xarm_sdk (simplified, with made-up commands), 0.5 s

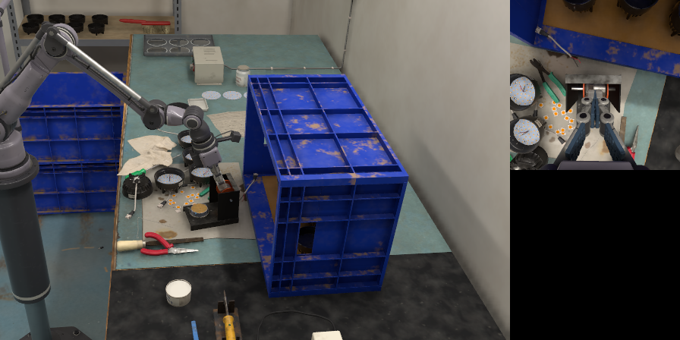R 592 -85 119, 33 6 -94, 18 -98 0, 0. Camera 436 -1447 1086, 15 82 -55, 99 -14 6
arm.set_servo_cartesian([591.9, -85.1, 118.6, 179.9, -19.8, 10.7])
arm.set_gripper_position(0)

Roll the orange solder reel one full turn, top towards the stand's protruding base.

arm.set_servo_cartesian([575.9, -88.8, 114.4, 179.8, -19.8, 10.7])
